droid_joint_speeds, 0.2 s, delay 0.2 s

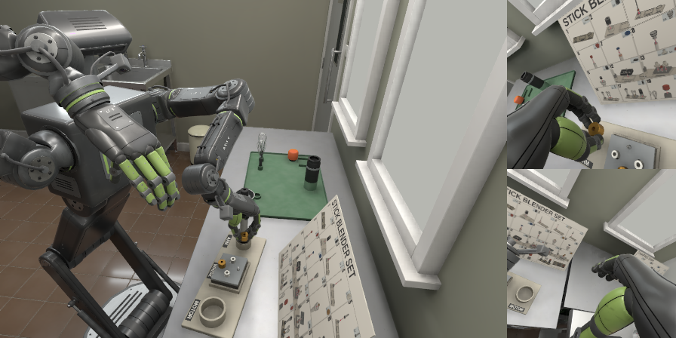R joints 2 137 29 116 120 -62 44, 392 -246 443, 0 0 -100, 100 0 0, 96, tips 15 -12 123, 21 106 124, 4 106 125, -13 107 122, -28 104 102. L joints 106 -1 -112 89 82 -97 137, 471 -8 168, -2 2 -100, -64 -77 0, 14, tips 15 -32 124, 24 -62 125, 6 -61 125, -10 -42 56, -22 -41 51. Torso joints 444. Base. Camera 709 -552 721, -32 80 -51, 92 39 3

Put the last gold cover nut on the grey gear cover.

[0.01, 0.00, 0.01, -0.03, 0.03, -0.04, -0.03, 0.00, 0.000, 0.000, 0.000, 0.000, 0.000, 0.000, 0.000, 0.000, 0.000, 0.000, 0.000, 0.000, 0.000, 0.000, 0.000, -0.56, 0.02, 0.21, -0.08, -0.63, -0.14, -0.22, 0.99, 0.000, 0.000, 0.000, 0.000, 0.000, 0.000, 0.000, 0.000, 0.000, 0.000, 0.000, 0.000, 0.000, 0.000, 0.000, -0.014, 0.000, 0.000, 0.00]
